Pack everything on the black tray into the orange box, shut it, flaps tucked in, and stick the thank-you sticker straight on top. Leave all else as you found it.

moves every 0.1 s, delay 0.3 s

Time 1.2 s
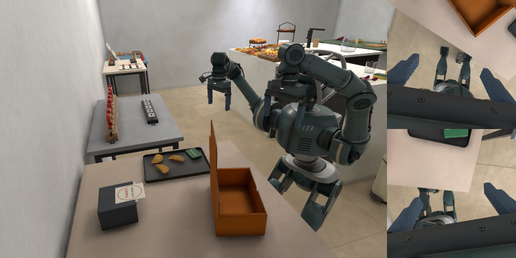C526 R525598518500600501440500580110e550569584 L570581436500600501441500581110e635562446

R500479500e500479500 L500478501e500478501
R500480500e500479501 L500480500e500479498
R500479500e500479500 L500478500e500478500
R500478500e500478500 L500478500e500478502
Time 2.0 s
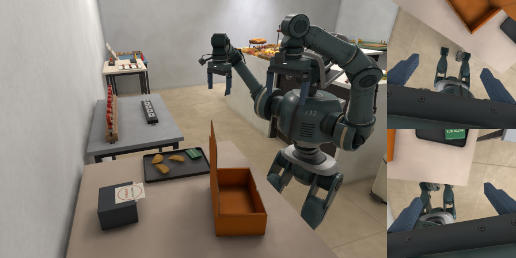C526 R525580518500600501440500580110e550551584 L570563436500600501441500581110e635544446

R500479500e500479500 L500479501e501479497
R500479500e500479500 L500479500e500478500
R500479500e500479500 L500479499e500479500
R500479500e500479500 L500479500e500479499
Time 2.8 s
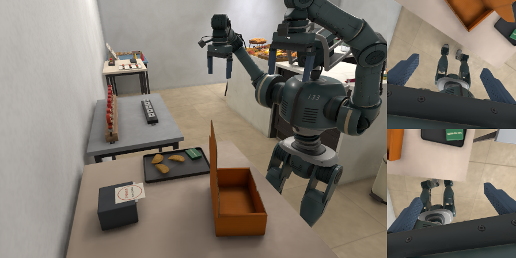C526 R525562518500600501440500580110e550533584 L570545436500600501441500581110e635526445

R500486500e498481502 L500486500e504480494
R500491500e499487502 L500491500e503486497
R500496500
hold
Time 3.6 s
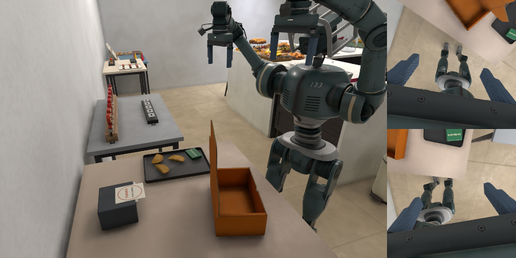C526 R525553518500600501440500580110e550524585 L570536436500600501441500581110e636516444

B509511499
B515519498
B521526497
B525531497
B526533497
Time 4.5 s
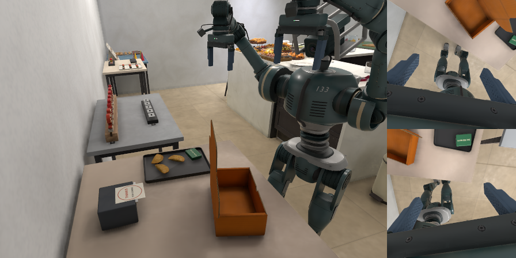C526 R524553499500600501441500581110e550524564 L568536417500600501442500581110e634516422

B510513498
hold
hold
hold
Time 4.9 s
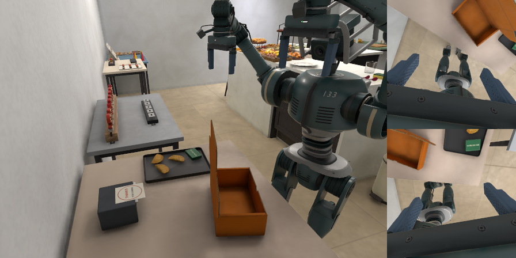C526 R524553486500600501442499581110e550524553 L567536404500600501443500582110e633516410

hold
hold
hold
hold
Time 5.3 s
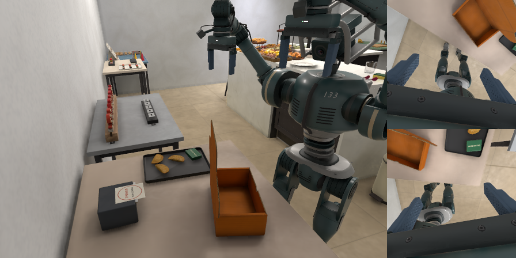C526 R524553487500600500442500581110e550524553 L567535404500600500443500582110e633516410

hold
hold
R500501499499501499500
R500502499498503498500
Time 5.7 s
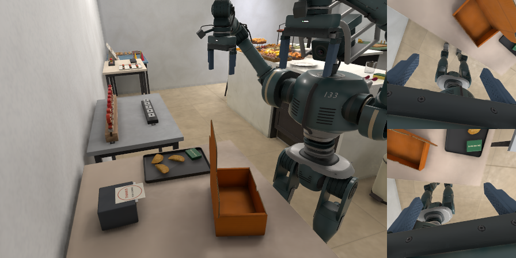C526 R524553487500600501442500581110e550524553 L567535404500600500443500582110e633516410

R500504499496506497500
R500505499495509495500
R500506498494511493500
R501507497493513491500e499505509
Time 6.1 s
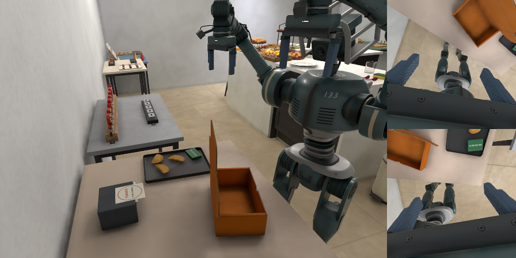C526 R524553486502600499444502583110e549524554 L567535404500600501443500582110e633516410

R501508495491515490500e499506512
R501508495490518488500e498508514
R501508494489521485500e497510516
R500507493489523482500e497512516
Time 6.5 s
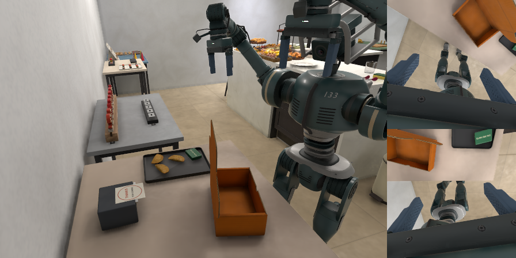C526 R524556485511599488460515590110e548527558 L567535404500600501443500582110e633516410

R500505492489525479500e496514517
R499504492489527476500e496516519
R497502491489530472500e496517520
R494500491489531468500e497519521
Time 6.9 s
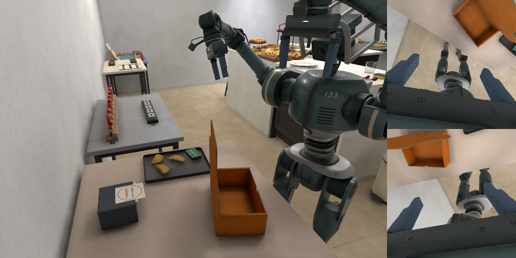C526 R524559483525591467495535593110e547532564 L567535404500600501443500582110e633516410

R491498491490532464500e497521521
R488496492490533460500e497524521
R483495494491533455500e498525521
R477495496492532451500
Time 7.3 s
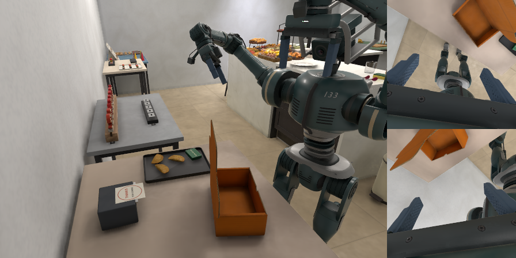C526 R523560479539569439550540577110e546539573 L567535404500600501443500582110e633516410

R472497498492531446500
R466500501492529441500
R460506505491527437500
R456513508491525433500
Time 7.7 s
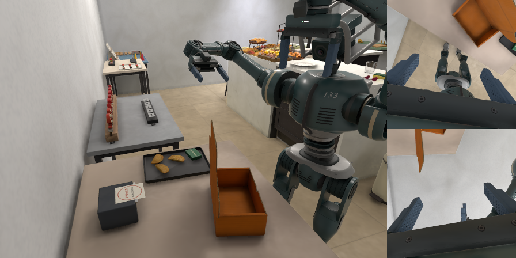C526 R515558477537533413592497538110e545550581 L567535404500600501443500582110e633516410

R454522511490522429500
R453532512489519426500
R455544513488516424500
R459558512486514421500
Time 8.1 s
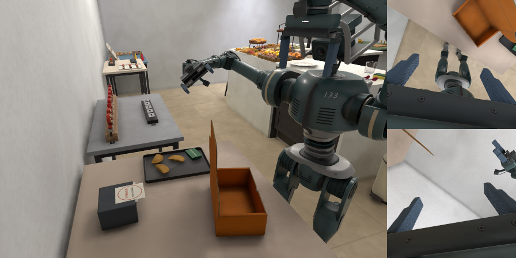C526 R498562479511495401562422511110e545566588 L567535404500600501443500582110e633516410

R468570510485512420500
R478583507484512418500
R490594502484512417500
R502599496489513424500
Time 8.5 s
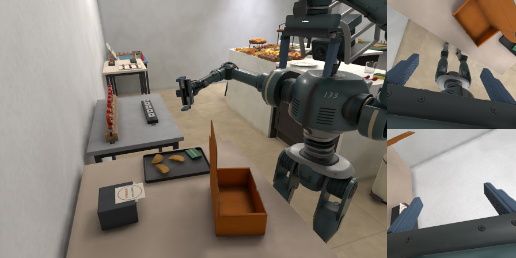C526 R480582485472484405462411526110e546580592 L567535404500600501443500582110e633516410

R508589494500512442500
R507567496513507466500
R501547500523502485500e494510492
R496534505528498497500e493509491
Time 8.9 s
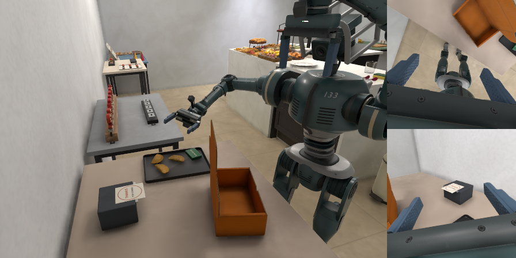C526 R478621486449512415414499551110e549599591 L567535404500600500443500582110e633516410

R498528508529494502500e493510490
R498523510529491504500e492506490
R501520511529489502500e491505489
R504516512527488501500e490504488
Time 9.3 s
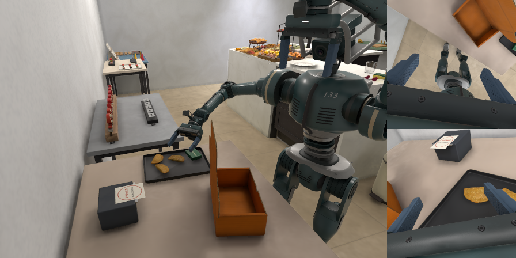C526 R478640486453547426416500554110e546603588 L567535404500600500443500582110e633516410

R506513513525487500500
R508509513524486499500
R509505513523485498500
R510503513521485498500
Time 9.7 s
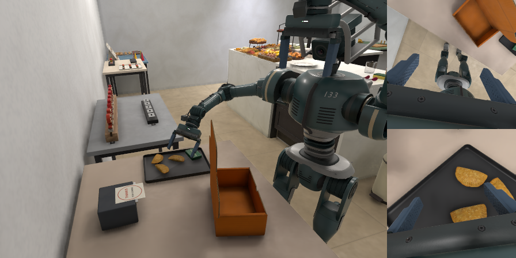C526 R479648491462573443408480535110e542605584 L567535404500600500443500582110e633516410

R511501514519485497500
R512499514518485497500
R511496514517485496500
R510494514515486496500
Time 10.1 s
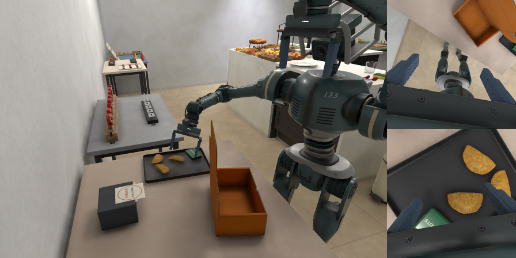C526 R483650497475589462403476507110e538605579 L567535404500600500443500582110e633516410

R509493513513486496500
R509493512512487496500
R508493511511489496500
R507492510510490496500
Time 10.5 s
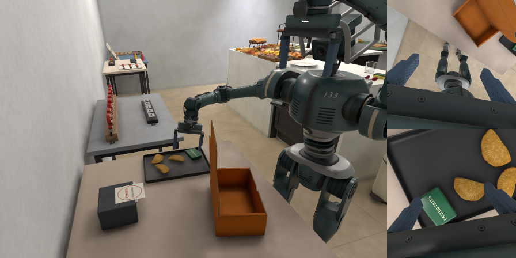C526 R488648502487597479403483481110e535605575 L567535404500600500443500582110e633516410

R506492509508491497500
R505493508507492497500
R504494506505494498500
R503495505504496498500
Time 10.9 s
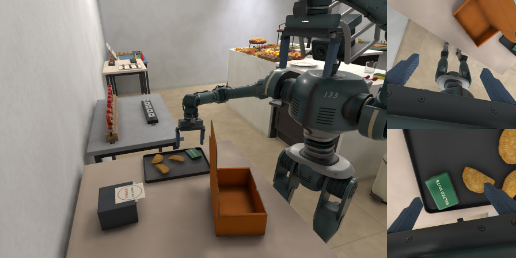C526 R491644507496600492407493464110e533604573 L567535404500600500443500582110e633516410

R503497503503497498500
R502498502502498499500
hold
hold
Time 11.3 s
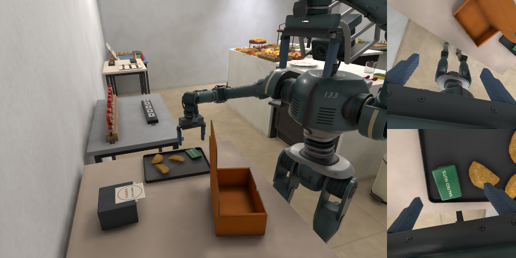C526 R493642509499600499410499456110e532603571 L567535404500600500443500582110e633516410

hold
R499510499500500500462
R499520498
R500526497
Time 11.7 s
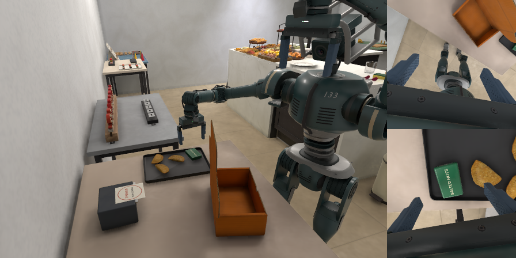C526 R493642509500600500411500455110e532603571 L567535404500600501443500582110e633516410

R500523497
R500515498
hold
hold
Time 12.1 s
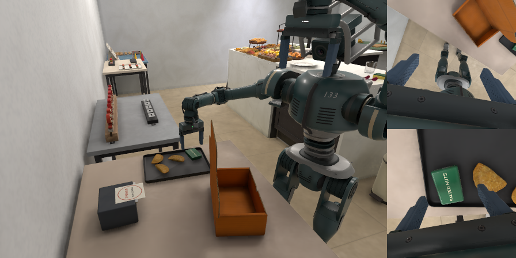C526 R493651509500600500411500455081e532606571 L567535404500600501443500582110e633516410

hold
R500504502500500500496
R501510503
R502518503
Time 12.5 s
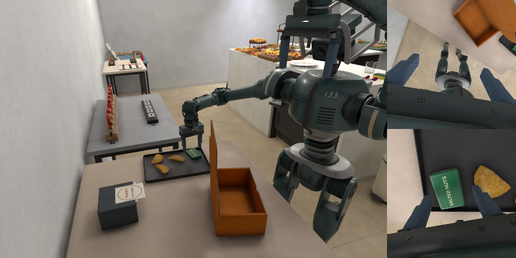C526 R493652508500600500411500455072e533606571 L567535404500600501443500582110e633516410

R502522502
R501519502
R500513501
R500506500
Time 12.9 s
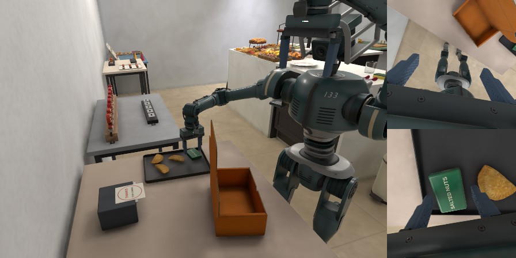C526 R493659510500600500411500455068e534608572 L567535404500600501443500582110e633516410

hold
hold
R500500500500501500486
hold
